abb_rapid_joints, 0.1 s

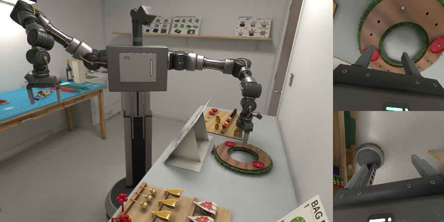R joints -13 129 5 133 -56 20 146, 345 -452 314, 0 0 -100, 0 -100 0, 110. L joints 83 74 -103 92 -70 -3 10, 421 569 93, 0 1 -100, 99 -14 0, 70. Torso joints 835. Base. Camera 1397 -43 645, -92 16 -35, 16 99 3
T_ROB_R: MoveAbsJ [-12.7,128.6,5.3,133.0,-56.1,20.2,145.5], vmax, fine, tool0;
T_ROB_R: g_MoveTo 110.0;
T_ROB_L: MoveAbsJ [83.4,73.5,-103.1,92.2,-70.4,-3.1,10.4], vmax, fine, tool0;
T_ROB_L: g_MoveTo 69.6;
Set_torso [835.4];
Set_base [0.0,0.0,0.0];

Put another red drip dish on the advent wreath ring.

T_ROB_L: MoveAbsJ [81.4,81.3,-102.5,103.2,-69.9,-6.0,13.9], vmax, fine, tool0;
Set_base [0.2,0.0,0.0];
